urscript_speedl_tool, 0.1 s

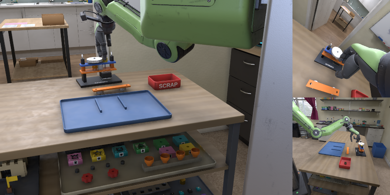R -164 253 1124, 4 100 3, -29 -1 96, 36, tips 15 20 125, 23 71 126, 6 71 125, -10 40 66. Base. Camera 1245, 0 36 93, 100 1 0

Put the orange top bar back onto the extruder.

speedl(in_tool([-0.035, -0.138, 0.151, 0.04, -0.02, -0.18]), a=5)
rq_move(170)
set_thumb([0.000, -0.006, 0.010])
set_index([0.000, 0.025, 0.000])
set_middle([0.000, 0.020, 0.010])
set_ring([-0.010, -0.007, 0.005])
set_base([0.000, 0.000, 0.00])
